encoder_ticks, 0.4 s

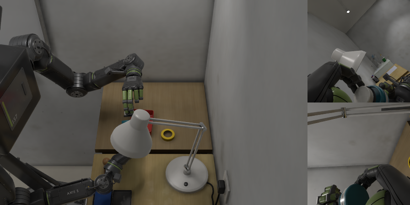R joints 14 3 -29 82 -55 45 -158, 444 98 230, -22 75 62, 83 48 -28, 50, tips 16 14 124, 24 80 125, 6 79 125, -10 43 56, -22 42 51. L joints 18 22 8 104 104 -84 -62, 439 146 268, 23 -74 -64, -5 64 -76, 30, tips 15 -24 124, 24 -71 126, 6 -68 125, -10 -43 56, -22 -42 51. Torso joints 434. Base. Camera 709 -766 1281, -14 69 -71, 98 19 0
2203,2083,1720,2976,1419,2557,252,50,16,14,124,24,80,125,6,79,125,-10,43,56,-22,42,51,2252,2296,2140,3228,3230,1097,1340,30,15,-24,124,24,-71,126,6,-68,125,-10,-43,56,-22,-42,51,434,0,0,2048

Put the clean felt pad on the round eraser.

2202,2083,1719,2976,1419,2556,252,36,16,40,119,22,66,123,7,69,123,-10,43,56,-21,41,51,2254,2287,2134,3227,3235,1094,1330,16,17,-35,121,23,-63,124,6,-64,124,-10,-44,55,-21,-41,51,434,0,0,2048
